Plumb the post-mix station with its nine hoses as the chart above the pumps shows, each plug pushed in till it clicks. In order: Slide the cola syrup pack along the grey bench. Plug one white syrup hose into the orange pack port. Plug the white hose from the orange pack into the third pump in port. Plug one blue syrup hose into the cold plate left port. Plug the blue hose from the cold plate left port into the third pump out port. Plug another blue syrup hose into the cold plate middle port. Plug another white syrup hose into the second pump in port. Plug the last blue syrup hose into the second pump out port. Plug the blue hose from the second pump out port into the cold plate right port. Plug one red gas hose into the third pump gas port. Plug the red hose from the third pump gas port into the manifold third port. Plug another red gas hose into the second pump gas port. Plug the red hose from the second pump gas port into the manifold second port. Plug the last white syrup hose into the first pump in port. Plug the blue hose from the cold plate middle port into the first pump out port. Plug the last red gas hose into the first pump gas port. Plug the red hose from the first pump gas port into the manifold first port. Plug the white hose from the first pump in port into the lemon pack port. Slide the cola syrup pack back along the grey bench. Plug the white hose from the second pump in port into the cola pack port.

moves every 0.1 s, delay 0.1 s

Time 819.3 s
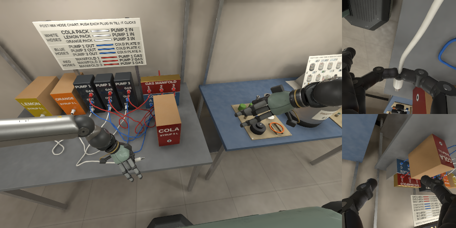C548 R583602350455574550426500433076t500452645i523603629m500546647r477602629e645558246 L457665319538592501470512595002t500511628i523422645m500492630r477414642e376559283

L521490503498482501500i500501501r500503501
L521493502499481500500t500489494m500518489r500505503
L521498501499481500500t500490494m500517489r500507504
L521502501498482501500
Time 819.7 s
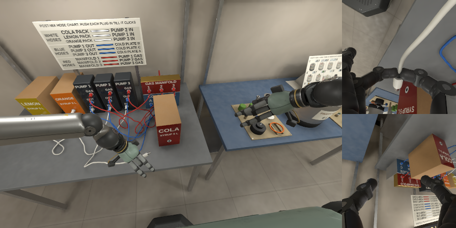C548 R583602350455574550426500433076t500452645i523603629m500546647r477602629e645558246 L466662321536593509444514582002t500511628i523423646m500491631r477416643e379560286

L520506502498482501500t500490494m500517489r500502501e518507516
L521508503499482500500i500500499
L521509503498482500500t500489494m500518488
L520509503498481500500t500490494m500517489
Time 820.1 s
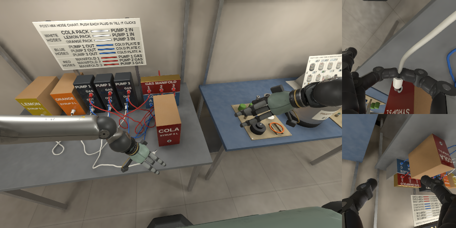C548 R583603350455574550426500433076t500452645i523603629m500546647r477602629e645558246 L475665322532593515425515564002t500511628i523424646m500491631r477420645e386563292

L520508504499481500500i500499500
L520506505499482500500r500501500
L520504505498482499500
L521502505498481499500e525508513
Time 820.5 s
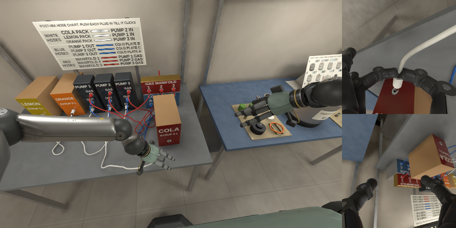C548 R583603350455574550426500433076t500452645i523603629m500546647r477602629e645558246 L484668325527594521410517540002t500511628i523422645m500491631r477420645e395569298

L521502503498481500500r500502500e528506514
L521501501499482500500
L521502499499482499500
L521503498499482499500
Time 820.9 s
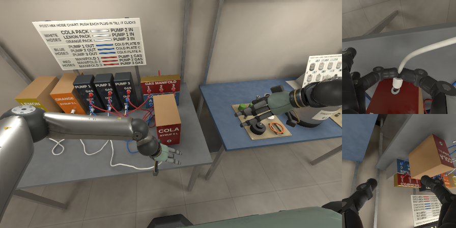C548 R583603350455574550426500433076t500452645i523603629m500546647r477602629e645558246 L493669326522594525403519513002t500511628i523423645m500491631r477423645e407572303

L520505501499482499500
L518507506499483498500
L510509513499488499500
L503508517500494500500
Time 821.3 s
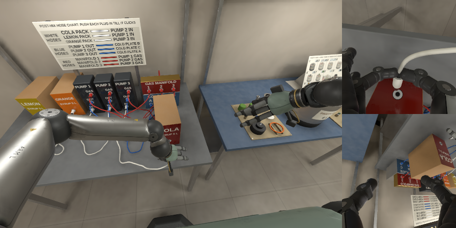C548 R582603350455574550426500433076t500452645i523603629m500546647r477602629e645558246 L501672328517595528403521488002t500511628i523423645m500491631r477423645e418578305

L500504511
L499500503500500499500
hold
hold
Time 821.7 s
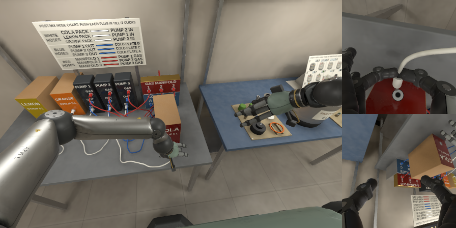C548 R582603350455574550426500433076t500452645i523603629m500546647r477602629e645558246 L501674333516595528403521485002t500511628i523423645m500491631r477423645e420579305

L497499505500498500500
L495499511500497500500
L496499512e503496502
L496499511501499500500
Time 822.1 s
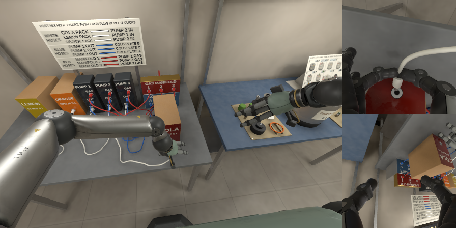C548 R582602350455574550426500433076t500452645i523603629m500546647r477602629e645558246 L500674336515595528404521483002t500511628i523423645m500491631r477423645e420579306

L497499508501500500500
L498499507501501500500
L498499507501502500500
L498499507500502500500
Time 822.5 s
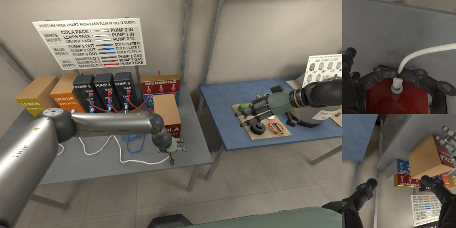C548 R582602350455574550426500433076t500452645i523603629m500546647r477602629e645558246 L500674340515594529404521484002t500511629i523423645m500491631r477423645e420578306

L498499508500501500500t500488492m500520486
L498498509t500486491m500523484
L497499509t500484489m500525480
L497498511t500482487m500528477
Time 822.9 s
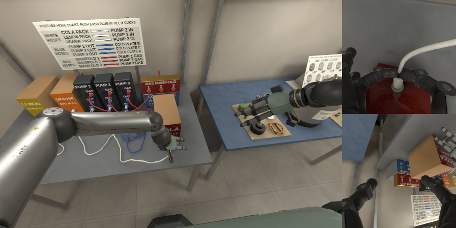C548 R582602350455574550426500433076t500452645i523603629m500546647r477602629e645558247 L499674342516595528403521485002t500511628i523423645m500491631r477423645e420578306

L496497513t500481485m500530474
L496497515t500480485m500531473
L496498514
hold
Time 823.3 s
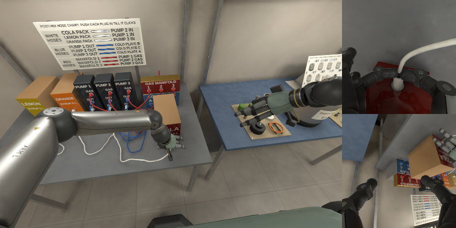C548 R582602350455574550426500433076t500452645i523603629m500546647r477602629e644558248 L499675344516595528403521486002t500511628i523423645m500491630r477423645e420578307

L497497507
L498497503
L499498500
L500498499
